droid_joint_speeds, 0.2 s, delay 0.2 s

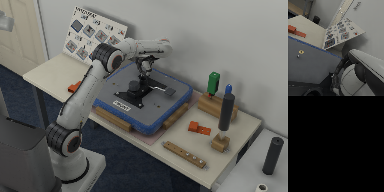R joints 14 45 71 29 66 -110, 778 -25 80, 4 6 -100, 59 80 8, 0, tips 25 54 154, 26 77 157, 9 63 91, -15 59 82, -31 58 74. Torso joints 420. Base. Camera -748 -687 1298, 71 30 -64, 40 -92 0

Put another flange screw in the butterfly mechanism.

[0.00, 0.01, 0.00, 0.01, -0.01, 0.00, 1.00, 0.000, 0.000, 0.000, 0.000, 0.000, 0.000, 0.000, 0.000, 0.000, 0.000, 0.000, 0.000, 0.000, 0.000, 0.000, 0.000, 0.000, 0.000, 0.00]
